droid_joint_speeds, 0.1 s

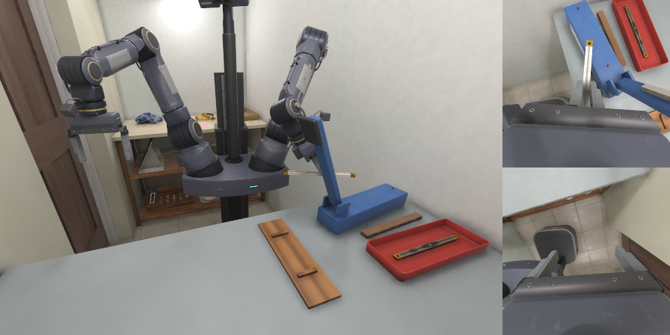R joints 18 -4 -2 102 -19 76 -16, 330 -395 215, 0 0 -100, 0 -100 0, 110. L joints -26 19 -4 118 -54 72 -51, 387 242 146, 12 55 -83, 98 -21 0, 13. Torso joints 447. Base. Camera 990 -86 445, -90 15 -41, 17 99 -1

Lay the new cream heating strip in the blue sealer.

[0.00, 0.00, 0.00, 0.00, 0.00, 0.00, 0.00, 0.00, 0.43, -0.08, -0.32, -0.23, -0.04, -0.06, -0.16, 1.00, 0.000, 0.000, 0.000, 0.00]
